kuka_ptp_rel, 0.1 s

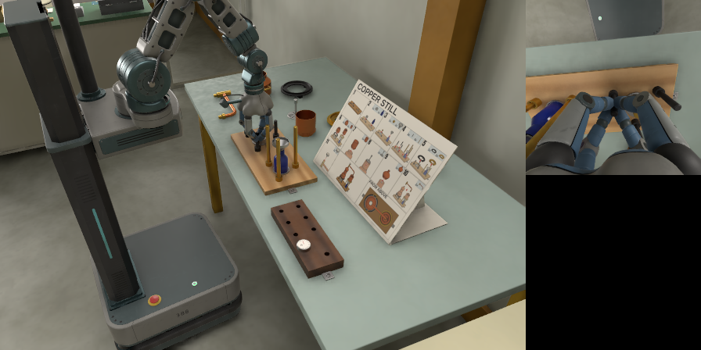R joints 90 -93 29 125 0 25 -30, 378 -147 795, 1 0 -100, 84 55 1, 5, tips 0 -11 157, 13 0 157, 0 13 157, -11 0 157. Torso joints 576. Base. Camera -124 -1236 1534, 34 72 -60, 89 -46 -4

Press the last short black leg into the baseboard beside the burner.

PTP_REL {A1 -0.19, A2 0.33, A3 0.84, A4 -0.28, A5 -0.01, A6 -0.52, A7 -0.14}
GRIP(0.0)
SET_thumb({thumb_x -1.0, thumb_y 0.7, thumb_z -0.8})
SET_index({index_x -1.8, index_y 0.0, index_z -2.1})
SET_middle({middle_x 0.0, middle_y -1.9, middle_z -2.0})
SET_ring({ring_x 1.9, ring_y 0.0, ring_z -2.0})
